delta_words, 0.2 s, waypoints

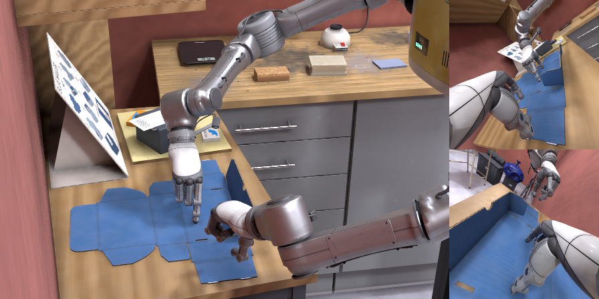R -81 895 1392, -1 100 -1, 14 -1 -99, 66, tips 9 -5 134, 16 106 135, 7 47 80, -11 44 71. L -3 846 1169, -26 93 25, 61 36 -71, 23, tips 15 -23 122, 17 -78 123, 7 -47 80, -11 -43 71. Base. Camera 911, 0 47 88, 100 1 0

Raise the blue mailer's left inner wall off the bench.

R right 3 down 22 away 2 tipaway 2 close 15t502512502i502495502m500500500r500499500 L left 12 down 19 near 17 tipnear 2 cw 8 tipright 3 open 1t500500500i500500500m500500500r500500499 B500500500
